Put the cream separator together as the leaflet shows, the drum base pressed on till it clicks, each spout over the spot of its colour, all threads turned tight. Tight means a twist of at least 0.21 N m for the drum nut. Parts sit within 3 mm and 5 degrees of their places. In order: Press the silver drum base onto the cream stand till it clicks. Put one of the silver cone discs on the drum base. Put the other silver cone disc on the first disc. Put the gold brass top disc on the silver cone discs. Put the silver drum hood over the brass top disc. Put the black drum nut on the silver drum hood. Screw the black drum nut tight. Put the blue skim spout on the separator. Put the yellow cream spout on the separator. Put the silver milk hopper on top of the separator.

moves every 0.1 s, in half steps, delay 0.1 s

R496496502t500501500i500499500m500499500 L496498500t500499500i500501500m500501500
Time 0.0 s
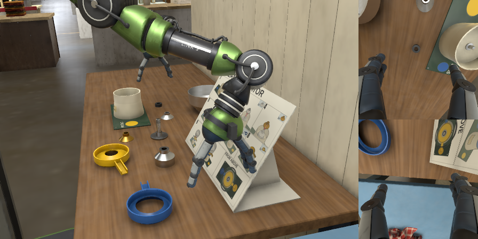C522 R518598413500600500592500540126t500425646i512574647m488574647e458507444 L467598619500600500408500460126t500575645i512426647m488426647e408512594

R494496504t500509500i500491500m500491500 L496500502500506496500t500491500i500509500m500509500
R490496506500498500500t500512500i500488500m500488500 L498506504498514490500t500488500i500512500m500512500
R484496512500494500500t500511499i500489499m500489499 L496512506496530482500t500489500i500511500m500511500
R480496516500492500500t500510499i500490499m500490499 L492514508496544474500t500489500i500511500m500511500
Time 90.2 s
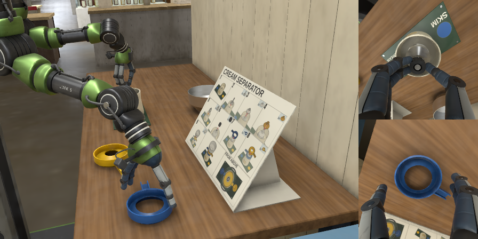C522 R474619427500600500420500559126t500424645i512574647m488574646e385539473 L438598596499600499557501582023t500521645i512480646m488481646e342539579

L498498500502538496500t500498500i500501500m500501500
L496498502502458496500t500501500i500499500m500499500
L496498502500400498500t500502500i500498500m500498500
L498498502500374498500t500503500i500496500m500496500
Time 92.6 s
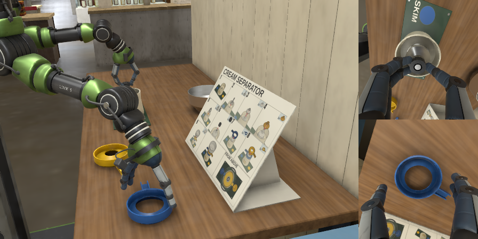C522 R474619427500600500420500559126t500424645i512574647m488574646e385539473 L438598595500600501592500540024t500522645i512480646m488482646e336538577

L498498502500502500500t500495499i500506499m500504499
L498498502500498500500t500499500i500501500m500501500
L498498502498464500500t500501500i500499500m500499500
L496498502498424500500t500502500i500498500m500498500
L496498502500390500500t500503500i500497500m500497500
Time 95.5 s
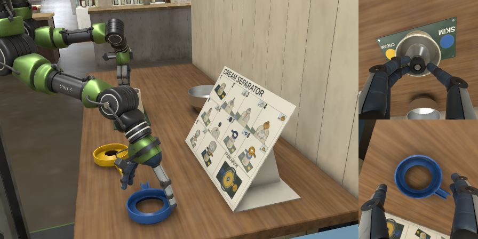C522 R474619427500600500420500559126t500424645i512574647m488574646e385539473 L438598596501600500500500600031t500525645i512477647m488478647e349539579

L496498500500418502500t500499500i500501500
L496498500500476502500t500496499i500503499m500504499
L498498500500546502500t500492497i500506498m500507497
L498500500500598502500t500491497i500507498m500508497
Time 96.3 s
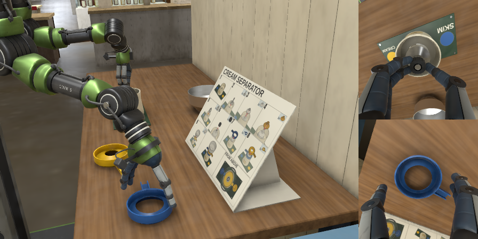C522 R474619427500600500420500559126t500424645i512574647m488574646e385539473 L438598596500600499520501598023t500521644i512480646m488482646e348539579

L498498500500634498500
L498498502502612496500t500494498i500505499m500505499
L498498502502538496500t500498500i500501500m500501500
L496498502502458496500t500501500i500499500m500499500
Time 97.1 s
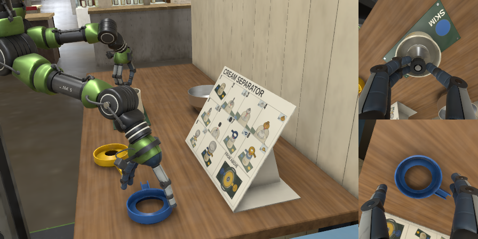C522 R474619427500600500420500559126t500424645i512574647m488574646e385539473 L438598596500600499547501589030t500525645i512477646m488478647e342539579

L498498500500362500500t500497499m500504499
L496498500500366502500t500499501i500502500m500502500
L496498500500400502500t500497501i500502500
L498498500500448502500t500501501i500501500
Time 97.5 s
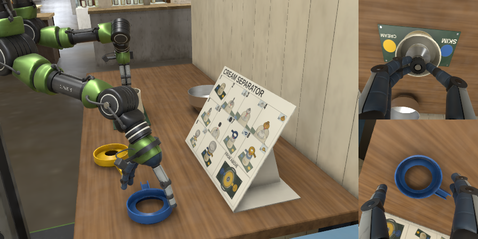C522 R474619427500600500420500559126t500424645i512574647m488574646e385539473 L438598596501600500469501595027t500524645i512479646m488480647e354539579

L498498500500520502500t500497499i500503499m500504499
L498498500500580502500t500493497i500506498m500507498
L498500500500620502500t500490496i500508497m500508497
L496498500500634500500
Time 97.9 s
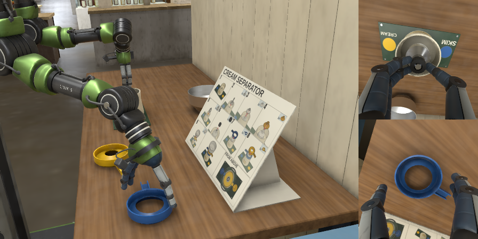C522 R474619427500600500420500559126t500424645i512574647m488574646e385539473 L438598596500600500482500598024t500522645i512480646m488482646e356539579

L496498500500640500500i500509498m500507498
L496498500500640498500
L496498502500636498500
L496498502500630496500
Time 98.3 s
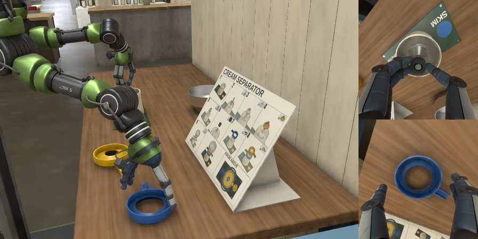C522 R474619427500600500420500559126t500424645i512574647m488574646e385539473 L438598595499600499550501587024t500522644i512480646m488482646e343539579

L498496502502600496500
L500496504501558494500
L500496504502524496500
hold
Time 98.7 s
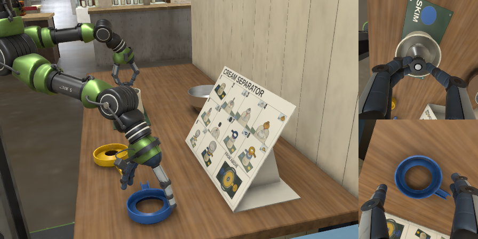C522 R474619427500600500420500559126t500424645i512574647m488574646e385539473 L438598595500600500591500541024t500522644i512480647m488482646e337538578

hold
hold
L498500502500500500500
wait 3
L498498502500502498500t500494499i500507498m500505499
L498496504500498498500t500498499i500502499m500502499
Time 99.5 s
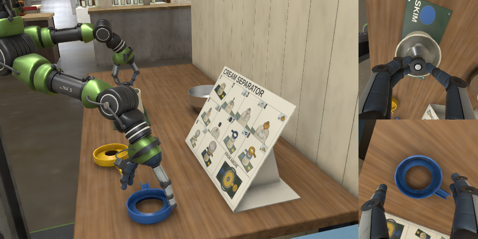C522 R474619427500600500420500559126t500424645i512574647m488574646e385539473 L438598595499600500592500540024t500522644i512480647m488482646e336538578

L498498504500464498500t500501500i500499500m500499500
L498498504500424500500t500502500i500498500m500498500
L498498502500390500500t500503500i500497500m500497500
L498498502500372500500t500503500i500497500
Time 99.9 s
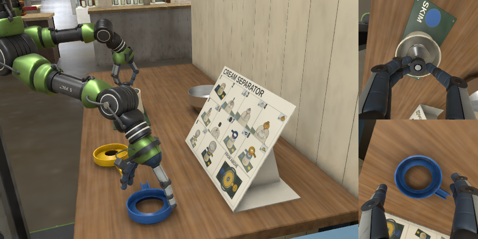C522 R474619427500600500420500559126t500424645i512574647m488574646e385539473 L438598596499600500579501561028t500524645i512479647m488480647e337538578

L500498502502364498500t500501500
L500498500502360500500t500500501i500502500m500502500
L498498500502360500500t500497501i500504500
L498498500500362502500t500496501
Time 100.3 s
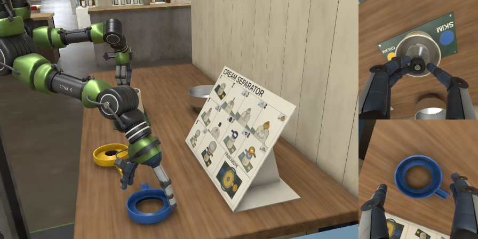C522 R474619427500600500420500559126t500424645i512574647m488574646e385539473 L438598596501600499512500599030t500526645i512477647m488479647e347539579

L496498500500392502500t500495500
L498498500500436502500t500498499i500503499m500503499
L498498500500506502500t500495498i500506498m500506498
L498498500498568502500t500491496i500509497m500509497
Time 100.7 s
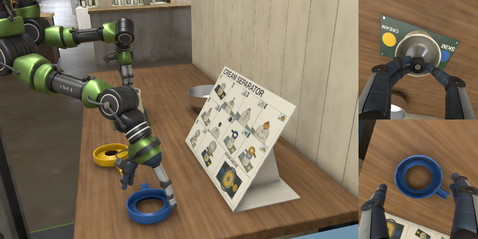C522 R474619427500600500420500559126t500424645i512574647m488574646e385539473 L438598596501600500457500590026t500523645i512479647m488480646e358539579

L498498500500612500500
L496498500500632500500t500491497i500509497
L498498500500640500500
L498498500500640500500
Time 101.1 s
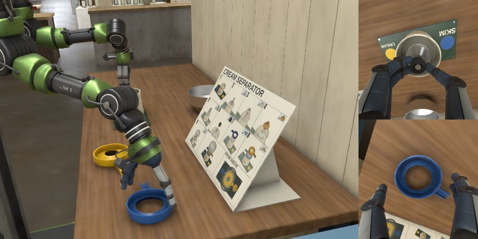C522 R474619427500600500420500559126t500424645i512574647m488574646e385539473 L438598596499600499517501599023t500522644i512481646m488482646e350539579

L498496500500638498500
L498496500500632496500
L498496502t500496499i500504499m500504499
L498496502502504496500t500499500i500499500m500499500
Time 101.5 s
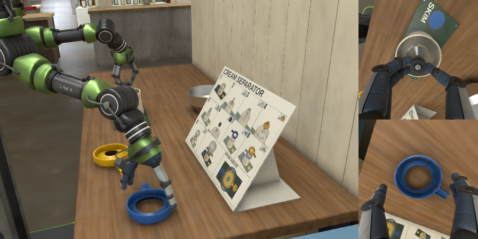C522 R474619427500600500420500559126t500424645i512574647m488574646e385539473 L438598595498600499582502557023t500522644i512481646m488482646e339538578

L498496502502430498500t500502500i500498500m500499500
L498498502500386498500t500503500i500497500m500498500
L498498502500368498500t500503500i500497500m500497500
L498498502502362498500
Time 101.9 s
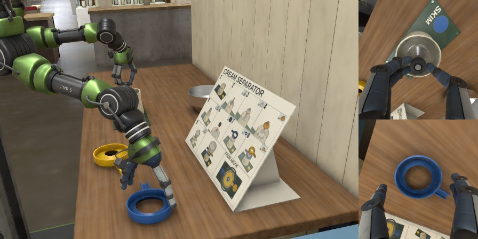C522 R474619427500600500420500559126t500424645i512574647m488574646e385539473 L438598596499600499565501576028t500524645i512479646m488480646e341538579

L498498500502360500500t500496500i500503500m500502500
L498498500500360502500t500496500
L498498500500378502500
L498498500500418502500t500499500i500501500m500501500
